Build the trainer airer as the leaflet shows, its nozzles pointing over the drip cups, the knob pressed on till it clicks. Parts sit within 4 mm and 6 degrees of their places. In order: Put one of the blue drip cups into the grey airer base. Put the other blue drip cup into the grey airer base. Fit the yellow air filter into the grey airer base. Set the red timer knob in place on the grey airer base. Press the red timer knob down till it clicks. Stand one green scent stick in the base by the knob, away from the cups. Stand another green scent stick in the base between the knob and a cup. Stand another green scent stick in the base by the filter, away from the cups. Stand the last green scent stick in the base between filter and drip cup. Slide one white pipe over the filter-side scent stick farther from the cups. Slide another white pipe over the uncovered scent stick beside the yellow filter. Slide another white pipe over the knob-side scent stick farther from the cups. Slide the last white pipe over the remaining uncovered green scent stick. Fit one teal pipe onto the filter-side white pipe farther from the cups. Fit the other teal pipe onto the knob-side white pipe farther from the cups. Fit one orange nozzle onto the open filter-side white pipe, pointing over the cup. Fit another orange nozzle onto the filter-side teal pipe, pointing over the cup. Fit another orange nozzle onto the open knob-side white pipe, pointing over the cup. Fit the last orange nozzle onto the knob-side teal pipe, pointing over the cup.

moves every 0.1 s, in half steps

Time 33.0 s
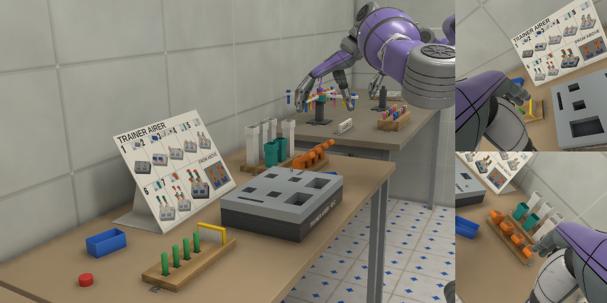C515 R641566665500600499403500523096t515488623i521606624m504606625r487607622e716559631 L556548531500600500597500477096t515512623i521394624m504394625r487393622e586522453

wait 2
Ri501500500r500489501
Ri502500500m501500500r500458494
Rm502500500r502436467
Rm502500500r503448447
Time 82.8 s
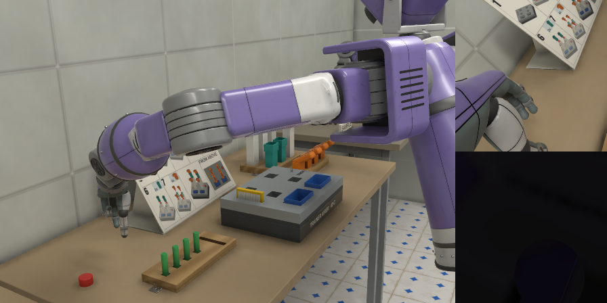C515 R586576624500600500439500420062t515508625i524585626m506585626r490540566e638550591 L431608498501600500539500408044t515483624i524424626m506424626r490460566e486533425

L396518430499464502500
L412534440499470502500
L436556456499478502500
L463560476499486502500
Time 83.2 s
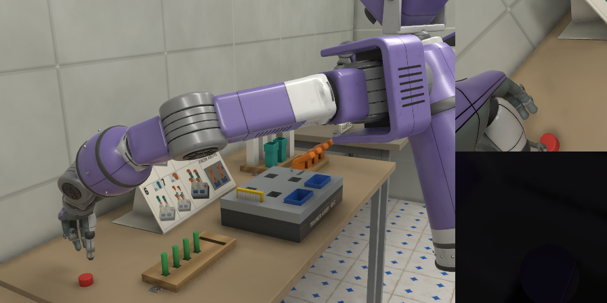C515 R586576624500600500439500420062t515508625i524585626m506585626r490540566e638550591 L414617487501600500556500417044t515483624i524424626m506424626r490460566e484536431

L485552490
L497532498
hold
hold
hold
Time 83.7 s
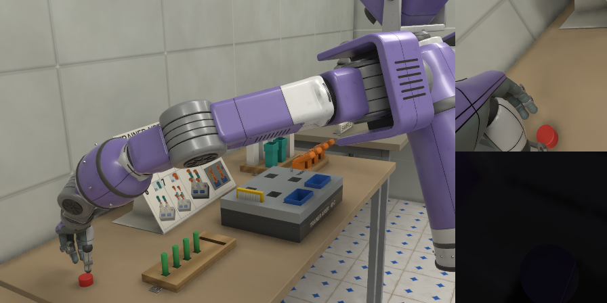C515 R586576624500600500439500420062t515508625i524585626m506585626r490540566e638550591 L414622486500600500558500418044t515483624i524424626m506424626r490460566e483540435

L502512501
L502526501
L502536501
L500536500
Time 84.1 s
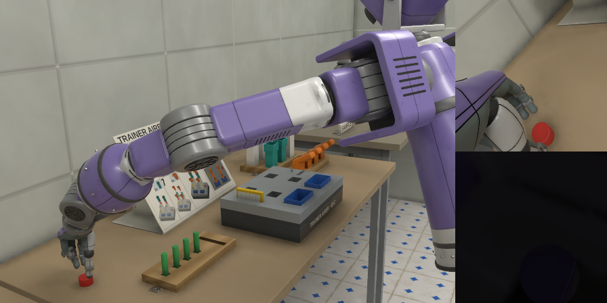C515 R586576624500600500439500420062t515508625i524585626m506585626r490540566e638550591 L414626486500600500557500418044t515483624i524424626m506424626r490460566e483542437

L500532500
L500528500
L500516500
hold
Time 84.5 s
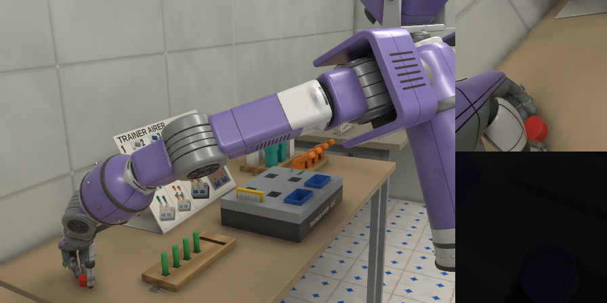C515 R586576624500600500439500420062t515508625i524585626m506585626r490540566e638550591 L414632486500600500557500418044t515483624i524424626m506424626r490460566e483546439

L500500500
hold
Lt500496500i500504500m500503500
Lt500494500i500506500m500505500
Lm500505500
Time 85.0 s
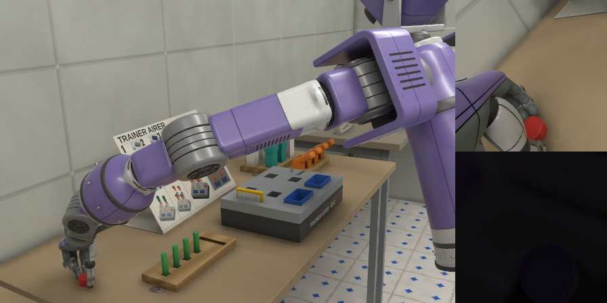C515 R586576624500600500439500420062t515508625i524585626m506585626r490540566e638550591 L414632486500600500557500418036t515479624i524428626m506427626r490460566e483546439

Lt500496500i500506500m500505500
Lt500496500i500506500m500505500
Li500506500m500505500
Lt500496500i500506500m500505500
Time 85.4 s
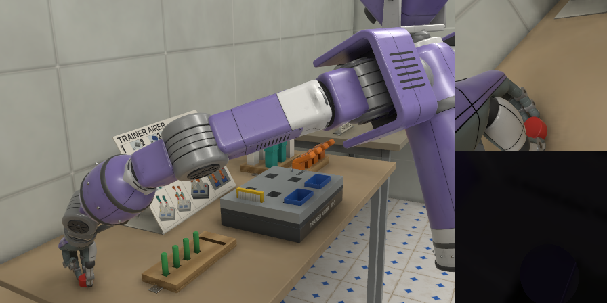C515 R586576624500600500439500420062t515508625i524585626m506585626r490540566e638550591 L414632486500600500558500418028t515476625i524434626m506433626r490460566e483546439

Lt500499500i500502500m500501500
Lt501491498i499505498m500504498r500500499
Lt502481495i499508497m500507497r500500497
L500498500t502476492i498512496m500510495
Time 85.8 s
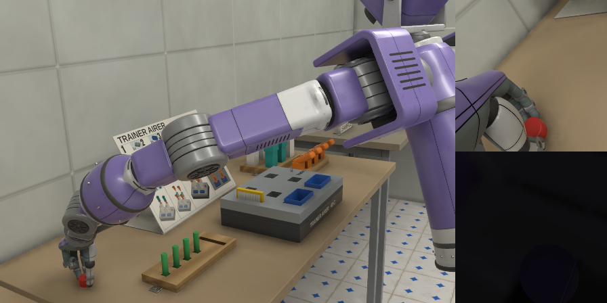C515 R586576624500600500439500420062t515508625i524585626m506585626r490540566e638550591 L414632486500600500558500418025t515474624i524435625m506434625r490460564e483546439

L504480505t502477493m500510496r500500497
L512460515t502477493i498512496m500511496r500500497
L537456546500504500500
L562466576500506500500r500500497
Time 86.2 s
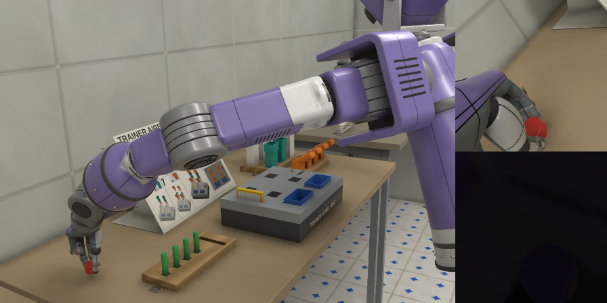C515 R586576624500600500439500420062t515508625i524585626m506585626r490540566e638550591 L419625492500600500556500417024t515474624i524435625m507434625r490460561e483541436

L580472597500508500500e493456503
L580476600500508500500m499511496r500499497e492462516
L584476605501508498500e491472525
L584478602501508498500
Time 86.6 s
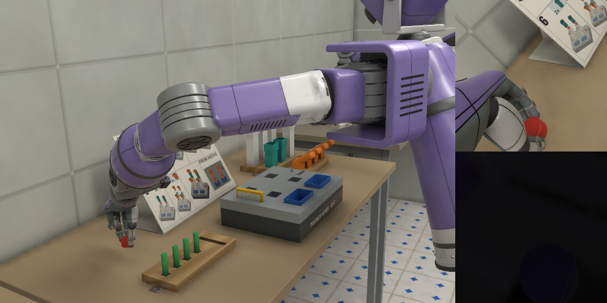C515 R586576624500600500439500420062t515508625i524585626m506585626r490540566e638550591 L436620513500600500551500414024t515474624i524435625m506434625r490459558e482533438

L583476604501508498500r500499498
L584476602500508500500
L585478603500508500500
L585478603500508500500e492492564
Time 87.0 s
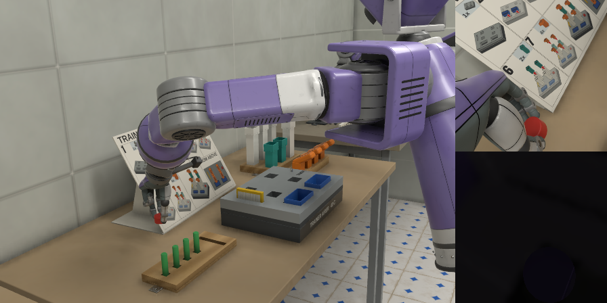C515 R586576624500600500439500420062t515508625i524585626m506585626r490540566e638550591 L453615534500600500546500411024t515474624i524435625m506434625r490458556e480531447

L586478599501508498500
L589476598501508498500
L594478594500508500500
L595476593500508500500e505496577
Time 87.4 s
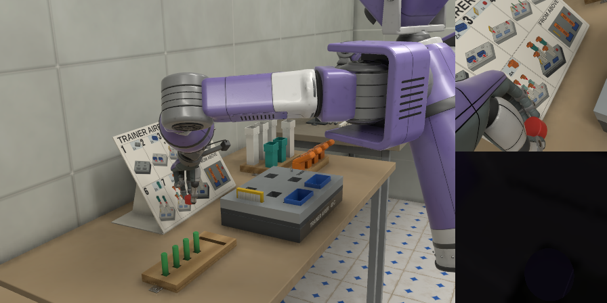C515 R586576624500600500439500420062t515508625i524585626m506585626r490540566e638550591 L472611554500600500541500409024t515474624i524435625m506434625r490458556e479531461

L598476588500508500500e509494585
L600476584500508500500e514494581
L604478582500508500500e519498584
L607476582502508501500e526496588
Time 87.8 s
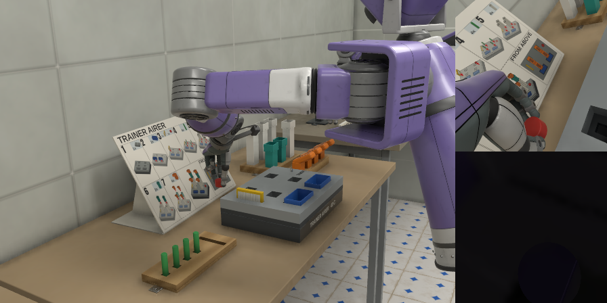C515 R586576624500600500439500420062t515508625i524585626m506585626r490540566e638550591 L493606571500600500536500407024t515474624i524435625m506434625r490458556e482530478

L607480577500508500500e532496590
L609476578500510500500e537494586
L605478573500508500500e544496586
L610476577503508499500e552496589
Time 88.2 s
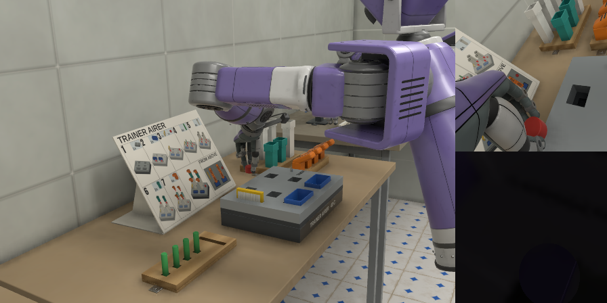C515 R586576624500600500439500420062t515508625i524585626m506585626r490540566e638550591 L515601587500600500530500405024t515474624i524435625m506434625r490458556e490529496

L607476574503508499500e559496586
L607480574500510500500e565498580
L604480575500508500500e573500579
L598492569500508500500e578508575
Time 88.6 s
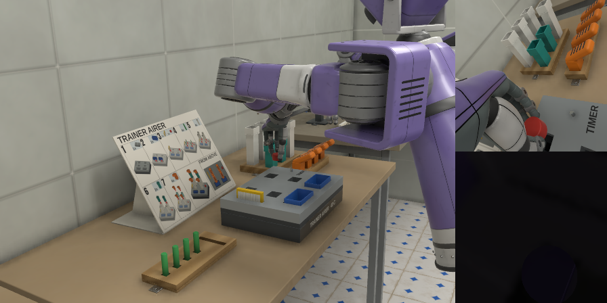C515 R586576624500600500439500420062t515508625i524585626m506585626r490540566e638550591 L537597602500600500524500403024t515474624i524435625m506434625r490458556e503528513

L576514552
L544536531502504501500
L519550515
L506546506t501477493i499511497r500499500
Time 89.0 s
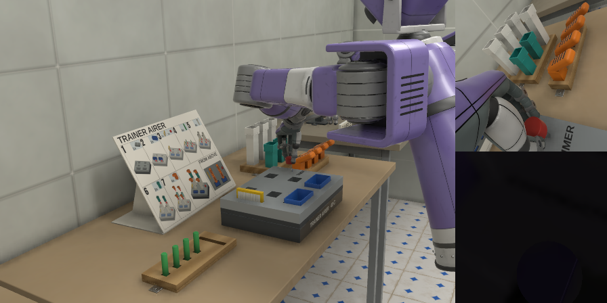C515 R586576624500600500439500420062t515508625i524585626m506585626r490540566e638550591 L546604608500600500522500402024t515474624i524435625m506434625r490458556e514533522

L502528501
hold
hold
hold
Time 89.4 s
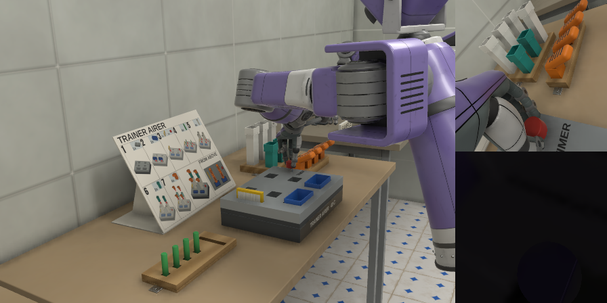C515 R586576624500600500439500420062t515508625i524585626m506585626r490540566e638550591 L546606608500600500522501402024t514474624i525436625m506434625r490457556e514536522

L501504503491500499500t502480494i498510497m500509497
L502508504485500497500
L502510504487500498500e518514509
L502510501e506520502
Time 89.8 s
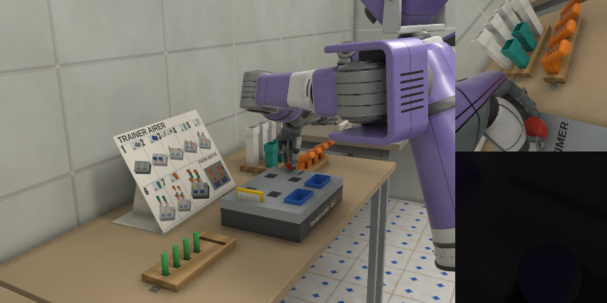C515 R586576624500600500439500420062t515508625i524585626m506585626r490540566e638550591 L546608609501600493522493403024t514474624i524436625m506434625r490457556e517537523

L500512500
L500512500
L500508500
hold
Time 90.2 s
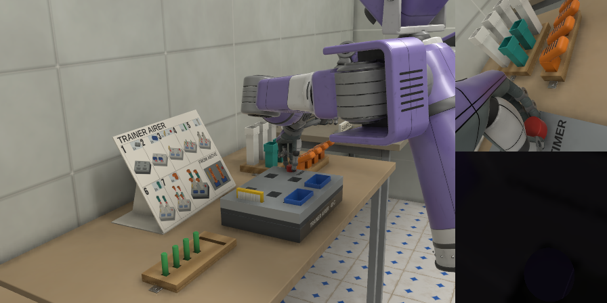C515 R586576624500600500439500420062t515508625i524585626m506585626r490540566e638550591 L546610609500600493522493403024t514474624i524436625m506434625r490457556e517540523

hold
Lt502485496i498508498m500507498
Lt501495499i499503499m500502499
Lt500501500i500499500m500499500
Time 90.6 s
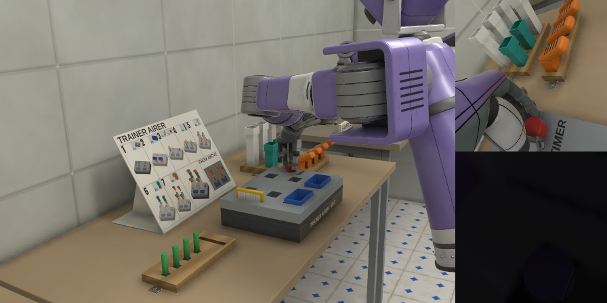C515 R586576624500600500439500420062t515508625i524585626m506585626r490540566e638550591 L546610609500600493522493403026t515475624i524435626m506433625r490457556e517540523

Lt500501500i500499500m500499500
Lt500502500i500498500m500498500
Lt500502500i500498500m500498500
Lt500505500i500493500m500494500r500501501
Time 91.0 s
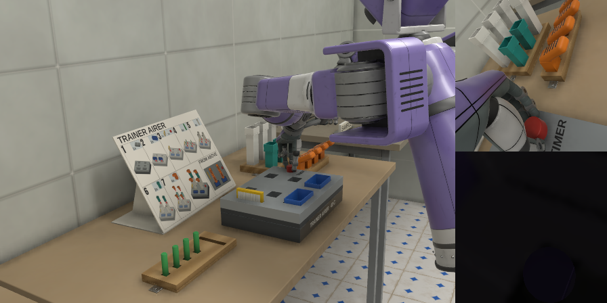C515 R586576624500600500439500420062t515508625i524585626m506585626r490540566e638550591 L546610609500600493522493403030t515477624i524432626m506431626r490457556e517540523

Lr500501505
Lt500503500r500501505
Li499498500r500501505
Lr500501505
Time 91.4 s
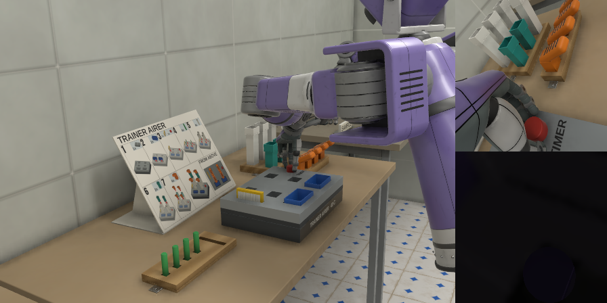C515 R586576624500600500439500420062t515508625i524585626m506585626r490540566e638550591 L546610609500600493522493403039t515481624i524426626m506426626r490459562e517540523

Lr500501505
L500498500
L500488500
L498478499
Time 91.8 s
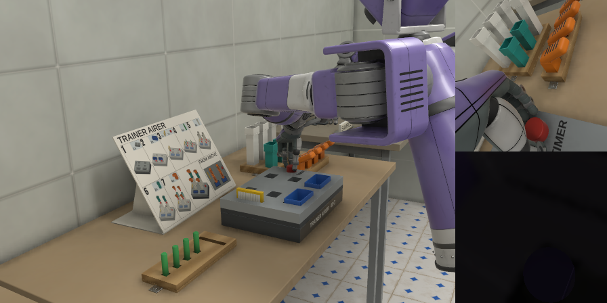C515 R586576624500600500439500420062t515508625i524585626m506585626r490540566e638550591 L546608609500600493522493403040t515481624i523426626m506426626r490459566e517539523

L495476497507500500500
L494480494514500500500
L496488495
L498494499
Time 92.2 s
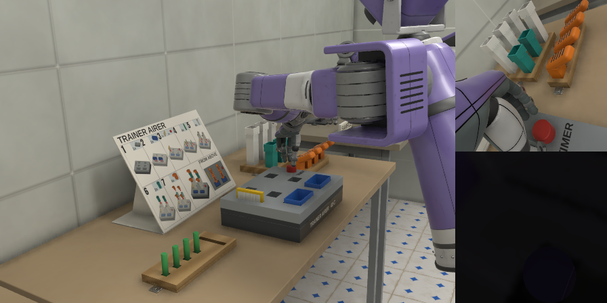C515 R586576624500600500439500420062t515508625i524585626m506585626r490540566e638550591 L545605608500600499522499402040t515481624i523426626m506426626r490459566e513537521

hold
hold
Lt500497500i500504500m500503500
Lt500495500i500506500m500506500
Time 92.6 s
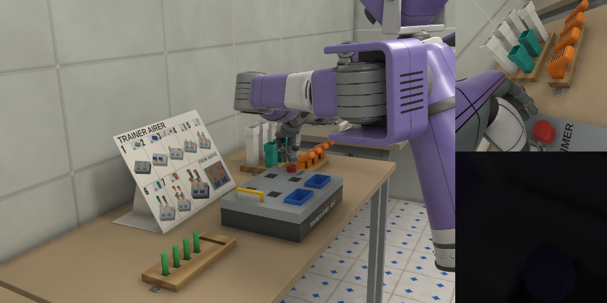C515 R586576624500600500439500420062t515508625i524585626m506585626r490540566e638550591 L545605608500600499522499402037t515480624i523428626m506427626r490459566e513537521

Li500506500
Lt500496500i500506500m500506500
Lt500496500i500506500m500506500
Lt500496500i500506500m500506500
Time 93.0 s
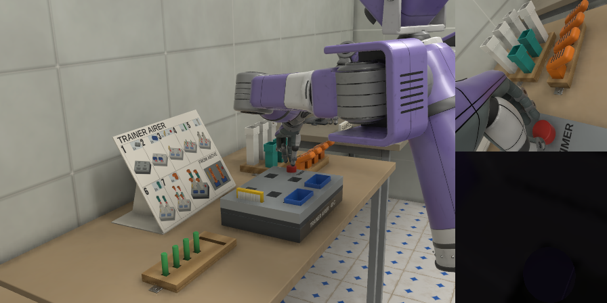C515 R586576624500600500439500420062t515508625i524585626m506585626r490540566e638550591 L545605608500600499522499402024t515474624i524436626m506435626r490459566e513537521

Lt500496500i500506500m500506500
Lt500496500i500506500m500506500
Lt500496500i500506500m500506500
Lt500495500i500507500m500506500
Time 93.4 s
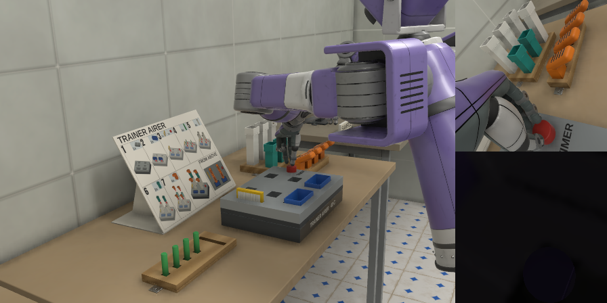C515 R586576624500600500439500420062t515508625i524585626m506585626r490540566e638550591 L545605608500600499522499402012t515470624i524443626m506443626r490459566e513537521

Lt500495500i500507500m500506500
Lt500495500i500506499m500506499
Lt500495500i500504499
Lt500495500
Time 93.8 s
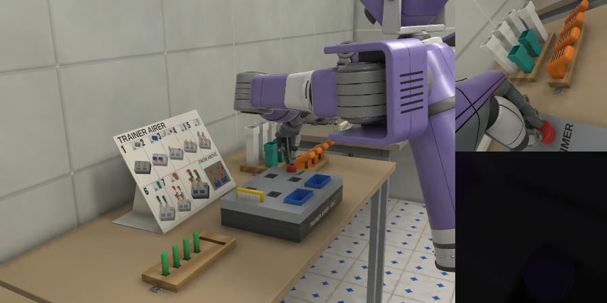C515 R586576624500600500439500420062t515508625i524585626m506585626r490540566e638550591 L545605608500600499522499402000t515464624i524450625m506449625r490459566e513537521

Lt500495500m500501500
Lt500495500
Lt500499500
Lt500494498i499503499m500503499r500500499
Lt501490496i499505498m500505497r500500497
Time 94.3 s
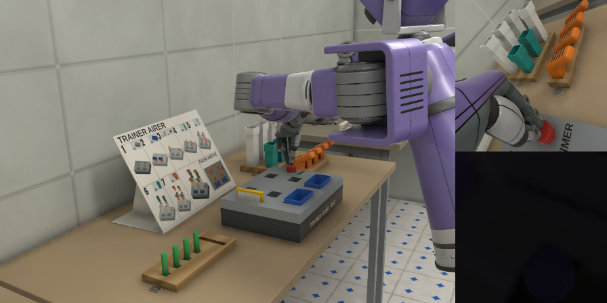C515 R586576624500600500439500420062t515508625i524585626m506585626r490540566e638550591 L545605608500600499522499402000t515459624i524450625m506450625r490459566e513537521

Lt501488496i498506498m500505497
L500498500t500497499i499502499m500501499r500500497
Lr500500497
L500500500
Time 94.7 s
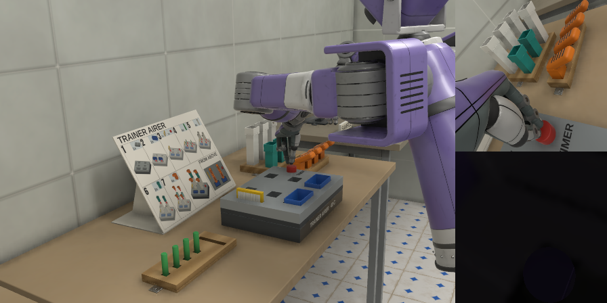C515 R586576624500600500439500420062t515508625i524585626m506585626r490540566e638550591 L545605608500600499522499402000t515459624i523450625m507450625r490459561e513537521

L500506500r500499498
L500514500
L500518500
L500520500502500501500
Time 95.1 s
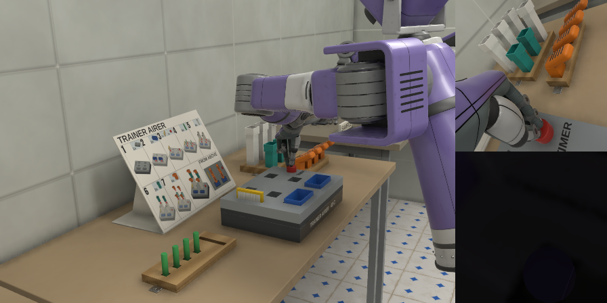C515 R586576624500600500439500420062t515508625i524585626m506585626r490540566e638550591 L545607608500600499522499402000t515459624i523450625m506450625r490458560e514538521

L498524499t501495498m500503499
L498532499t501490497i499504499m499504499
L498536499t502488496i499505498m499505498r500499498
L498542499r500499497
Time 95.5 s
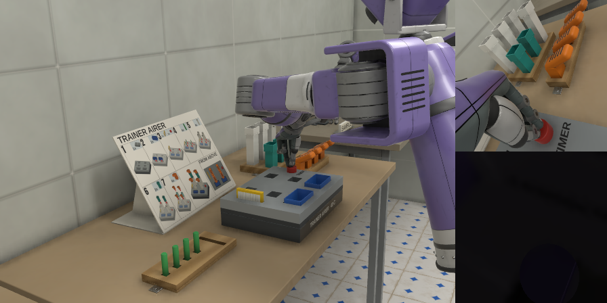C515 R586575624500600500439500420062t515508625i524585626m506585626r490540566e638550591 L546607608500600501522501402000t514459624i523451625m506451625r490458559e514539521

hold
L496540499r500499498
L496528499t502490497e502504501
L496512499r500500499
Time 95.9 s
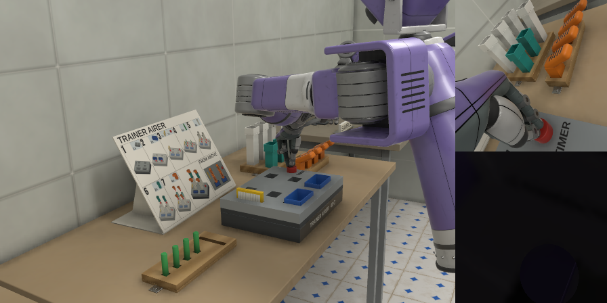C515 R586576624500600500439500420062t515508625i524585626m506585626r490540566e638550591 L546607608500600500522500402000t514458624i523451625m506451625r490457557e514539521

L497498501
L497488501
L499486502
L500490500
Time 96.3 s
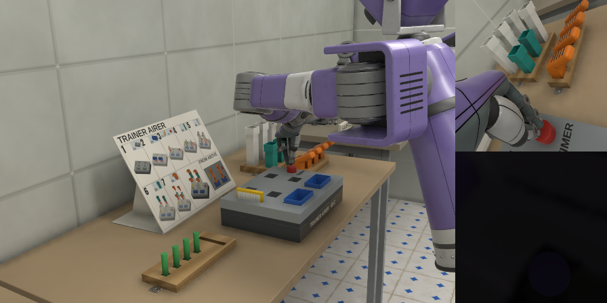C515 R586576624500600500439500420062t515508625i524585626m506585626r490540566e638550591 L545605608500600500522500402000t515458624i524451625m506451625r490457556e513537521

hold
hold
L493484493i499504499
L484470477t501496498i499499500m500499499r500501502
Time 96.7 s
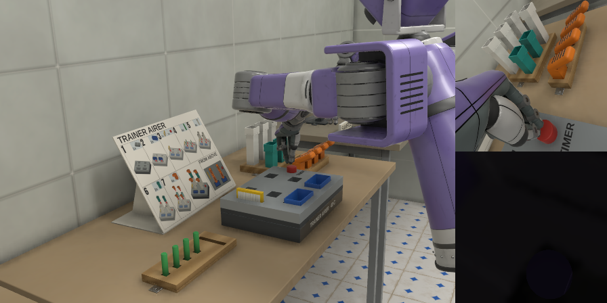C515 R586576625500600500439500420062t515508625i524585626m506585626r490540566e638550591 L545603607500600500522500402000t515458624i524451625m506451625r490457556e512537521

L461472446t500506500i501492501m501491500r500502506
L440488416t500512501i500486501m500486501r500502508e422478430
L425496399t500513501i501486501m500487501e415480414
L424498393i500492500r500501505e419484402
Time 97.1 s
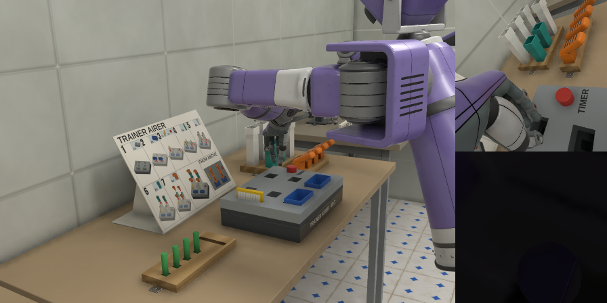C515 R586576624500600500439500420062t515508625i524585626m506585626r490540566e638550591 L532600590500600500522501402017t515469624i524437626m506437625r490459564e498532508

L425500389e426490394
L425498391t500501500e436488389
L423500390e447488384
L423500390e455490375
